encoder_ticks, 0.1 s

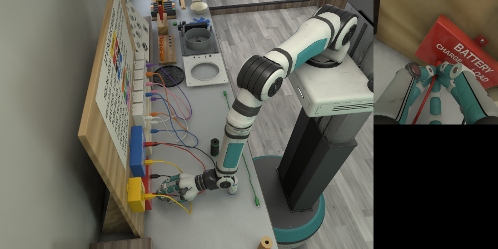R joints -37 83 87 39 -62 101, 668 281 95, 94 1 -34, -10 -95 -29, 9, tips 0 -11 146, 12 -4 147, 6 11 147, -8 10 147, -13 -4 147. Torso joints 922. Base. Camera 562 767 1059, -2 -65 -76, -100 8 -5
1631,2994,3035,2491,1344,3199,9,0,-11,146,12,-4,147,6,11,147,-8,10,147,-13,-4,147,922,0,0,2048

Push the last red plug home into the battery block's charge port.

1642,2998,3014,2485,1355,3190,8,0,-12,147,11,-4,147,7,9,146,-7,10,147,-11,-4,146,922,0,0,2048
